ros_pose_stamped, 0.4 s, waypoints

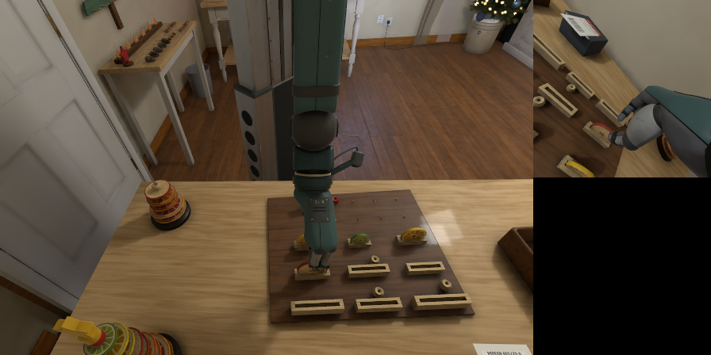R 455 -411 100, -5 -5 -100, 75 -67 0, 13, tips 15 27 124, 16 67 125, 6 43 74. Base. Camera 597 -621 564, -55 43 -71, 67 74 -7
pose: {position: {x: 0.4552, y: -0.4107, z: 0.0998}, orientation: {x: 0.912, y: 0.408, z: -0.033, w: 0.014}}
gripper: {position: 0.0126}
thumb: {thumb_x: 0.0152, thumb_y: 0.0274, thumb_z: 0.1240}
index: {index_x: 0.0157, index_y: 0.0666, index_z: 0.1251}
middle: {middle_x: 0.0064, middle_y: 0.0434, middle_z: 0.0738}
base: {forward: 0.0000, left: 0.0000, turn_left: 0.000}

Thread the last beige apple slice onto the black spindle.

pose: {position: {x: 0.4553, y: -0.4117, z: 0.0723}, orientation: {x: 0.912, y: 0.408, z: -0.032, w: 0.015}}
gripper: {position: 0.0125}
thumb: {thumb_x: 0.0153, thumb_y: 0.0271, thumb_z: 0.1242}
index: {index_x: 0.0156, index_y: 0.0668, index_z: 0.1251}
middle: {middle_x: 0.0064, middle_y: 0.0428, middle_z: 0.0734}
base: {forward: -0.0002, left: 0.0000, turn_left: 0.000}
